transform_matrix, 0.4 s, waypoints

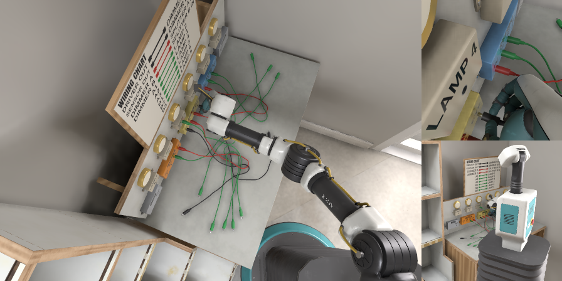R 439 -714 847, 57 13 -81, -32 -87 -36, 1, tips 16 34 106, 18 56 109, 7 45 63, -10 43 56, -22 42 51. Base. Camera 339 -236 1985, 5 -29 -96, -100 1 -6
matrix: 0.757 -0.324 0.567 0.439 -0.468 -0.875 0.125 -0.714 0.455 -0.360 -0.814 0.847; gripper: 0.001; thumb: 0.016 0.034 0.106; index: 0.018 0.056 0.109; middle: 0.007 0.045 0.063; ring: -0.010 0.043 0.056; little: -0.022 0.042 0.051
base: 0.000 0.000 0.000

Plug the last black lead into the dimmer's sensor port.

matrix: 0.747 -0.358 0.561 0.446 -0.496 -0.862 0.109 -0.716 0.444 -0.359 -0.821 0.850; gripper: 0.000; thumb: 0.020 0.056 0.092; index: 0.024 0.035 0.093; ring: -0.011 0.043 0.056; little: -0.021 0.042 0.051
